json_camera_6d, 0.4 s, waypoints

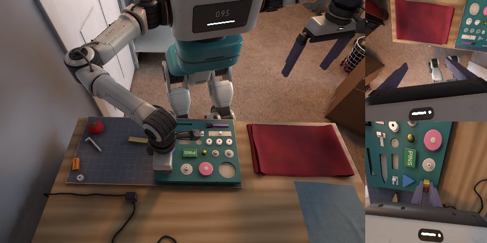R -52 152 687, 0 56 83, -1 83 -56, 18. L 394 -170 660, 0 56 83, -97 19 -13, 128. Camera 702, 0 -56 -83
{"right": {"position": [-0.052, 0.152, 0.687], "rotation": [1.000, 0.012, -0.008, -0.014, 0.829, -0.560], "gripper": 0.018}, "left": {"position": [0.394, -0.170, 0.660], "rotation": [0.230, 0.806, -0.545, -0.973, 0.192, -0.127], "gripper": 0.128}}

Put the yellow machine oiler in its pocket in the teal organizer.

{"right": {"position": [-0.052, 0.153, 0.687], "rotation": [1.000, 0.011, -0.009, -0.014, 0.829, -0.559], "gripper": 0.033}, "left": {"position": [0.394, -0.170, 0.660], "rotation": [0.230, 0.807, -0.545, -0.973, 0.192, -0.127], "gripper": 0.128}}
